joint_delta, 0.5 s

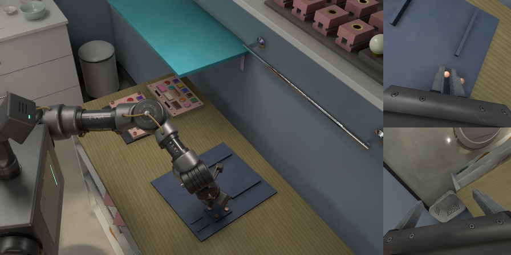R joints -17 134 21 114 -68 37 137, 416 -451 257, 0 0 -100, 0 100 0, 110. L joints 101 -6 -124 68 -73 -3 27, 656 101 35, 36 32 -88, 66 -75 0, 13. Torso joints 622. Base. Camera 421 -803 1289, 10 71 -69, 99 -14 0

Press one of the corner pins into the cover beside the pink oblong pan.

R499501501500500500501500 L525538515559488493512487 B500500500
